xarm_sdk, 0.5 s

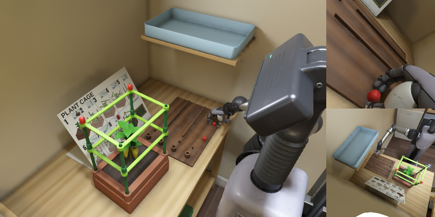R 327 -529 785, 0 0 -100, 98 -20 0, 28, tips 13 19 104, 20 60 105, 6 60 105, -9 34 55. Base. Camera 87 392 1657, 39 -65 -65, -85 -52 1
arm.set_servo_cartesian([327.3, -528.7, 785.0, -179.9, -0.1, 78.4])
arm.set_gripper_position(295)
arm.move_thumb(12.9, 19.2, 104.3)
arm.move_index(19.7, 59.8, 105.4)
arm.move_middle(5.6, 59.8, 105.1)
arm.move_ring(-8.5, 34.0, 55.2)
base.move(0.0, 0.0, 0.0)

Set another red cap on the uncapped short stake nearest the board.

arm.set_gripper_position(175)
arm.move_thumb(12.9, 25.4, 104.3)
arm.move_index(19.7, 52.3, 105.5)
arm.move_middle(5.6, 53.2, 105.1)
arm.move_ring(-8.5, 34.0, 55.3)
